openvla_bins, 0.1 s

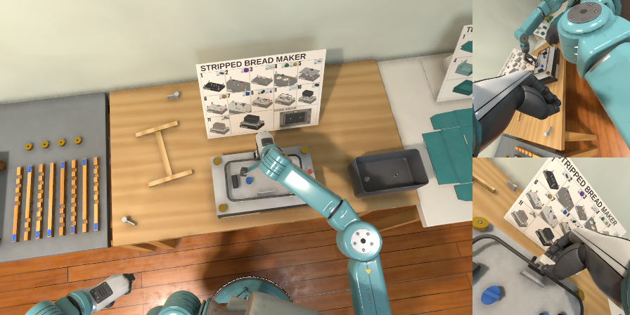R 84 -18 1124, 1 32 95, -7 -95 32, 12, tips 15 32 125, 23 59 126, 6 59 124. L -283 335 871, 0 32 95, -76 62 -21, 0, tips 14 -39 124, 23 -47 124, 6 -50 125. Base. Camera 1195, 0 -32 -95

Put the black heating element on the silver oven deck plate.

128 129 128 128 124 127 1 128 128 128 128 128 128 128 128 128 128 128 128 128 128 128 0 128 128 128 128 128 128 128 128 128 128 128 128
